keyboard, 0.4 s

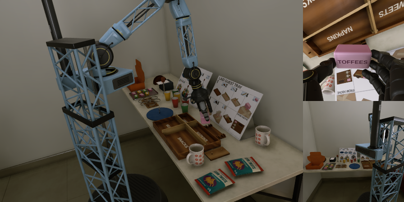R 259 686 1270, 26 96 -6, 14 2 99, 84, tips 0 -56 176, 30 50 178, 0 51 178, -30 36 177. Base. Camera 822, -5 40 91, 99 12 0

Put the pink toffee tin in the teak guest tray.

> a56 f5 w77 q13 x15 thumb 0 -1 1 index 0 1 0
